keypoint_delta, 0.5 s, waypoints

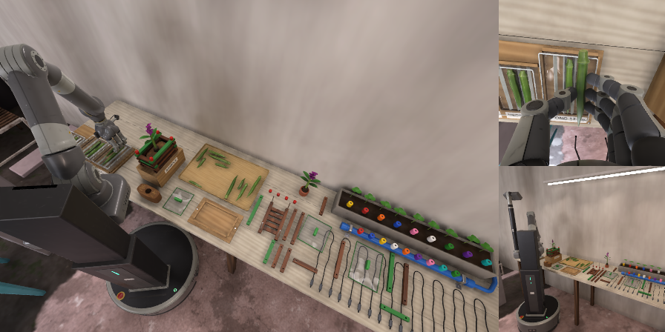R -707 1033 859, 0 100 0, 92 0 -40, 12, tips 0 -20 176, 30 16 178, 0 16 179, -30 16 178. Base. Camera 1139, 5 81 58, 100 -6 0

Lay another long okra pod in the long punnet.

R481546478510500496487500505t500506498i500498499m500496499r500498499 B500500500
